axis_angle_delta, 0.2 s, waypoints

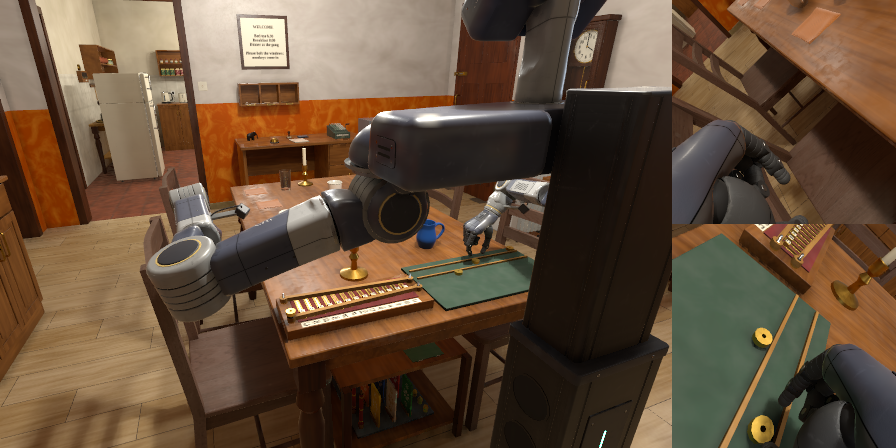R 532 -364 814, 0 -1 -100, 1 100 -1, 21, tips 14 22 124, 15 72 125, 7 44 74, -10 40 66, -21 39 60. L 499 470 932, 0 -1 -100, -99 15 0, 18, tips 15 -24 124, 15 -70 125, 6 -43 74, -10 -40 66, -21 -39 60. Base. Camera -413 464 1375, 88 -30 -36, -33 -94 -1

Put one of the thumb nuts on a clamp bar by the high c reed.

right position: 0.0 0.0 -1.2; rotation: 0.04 -0.04 -1.00 7.5; gripper: 1.5; thumb: 0.1 0.6 -0.1; index: 0.0 -0.5 -0.1; middle: 0.0 0.0 -0.1; ring: 0.0 0.1 -0.2; little: 0.0 0.1 -0.2
left thumb: 0.0 0.0 0.0; index: 0.0 0.0 0.0; middle: 0.0 0.0 0.0; ring: 0.0 0.0 0.0; little: 0.0 0.0 0.0
base: 0.0 0.0 0.0
